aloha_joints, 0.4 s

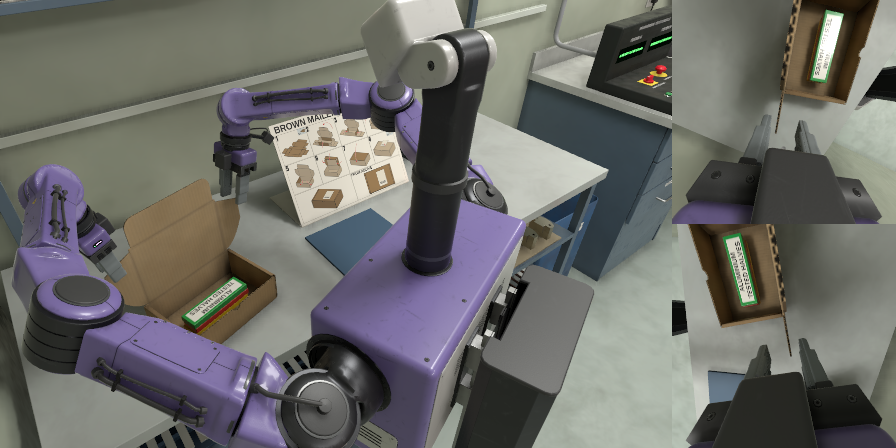R joints 116 30 60 70 -27 -90 -30, 614 -171 220, 3 21 -98, 100 -6 2, 42. L joints 113 24 61 60 -24 -95 -36, 632 153 219, 0 -21 -98, -100 6 -2, 36. Torso joints 789. Base. Camera -123 469 856, 45 -65 -61, -83 -56 -1
[1.969, 0.418, 1.072, 1.054, -0.415, -1.649, -0.637, 0.38, 2.031, 0.529, 1.041, 1.228, -0.475, -1.573, -0.517, 0.44, 0.789, 0.000, 0.000, 0.000]

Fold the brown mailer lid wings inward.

[1.926, 0.421, 1.060, 1.092, -0.474, -1.558, -0.651, 0.38, 1.981, 0.520, 1.024, 1.250, -0.531, -1.479, -0.545, 0.39, 0.790, 0.000, 0.000, 0.000]
